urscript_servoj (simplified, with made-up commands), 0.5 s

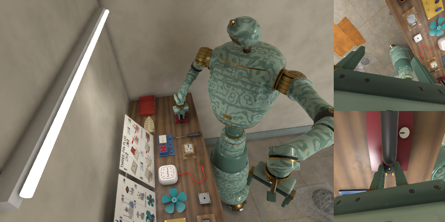R joints -44 34 7 121 55 -90 -18, 133 -380 906, -1 -2 -100, -84 55 0, 22. L joints 105 42 -95 62 139 -122 62, 548 364 1314, 0 0 -100, 0 -100 0, 110. Torso joints 535. Base. Camera 969 378 2037, -50 -54 -68, -66 74 -11
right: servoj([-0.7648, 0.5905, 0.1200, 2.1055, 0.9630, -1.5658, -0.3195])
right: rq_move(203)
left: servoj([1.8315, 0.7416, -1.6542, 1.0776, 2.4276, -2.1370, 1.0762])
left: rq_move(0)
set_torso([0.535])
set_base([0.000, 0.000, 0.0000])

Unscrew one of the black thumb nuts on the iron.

right: servoj([-0.7742, 0.7415, 0.0298, 2.1041, 0.9688, -1.4665, -0.7066])
right: rq_move(178)
left: servoj([1.8308, 0.7429, -1.6540, 1.0790, 2.4265, -2.1357, 1.0758])
set_base([0.000, 0.000, 0.0002])
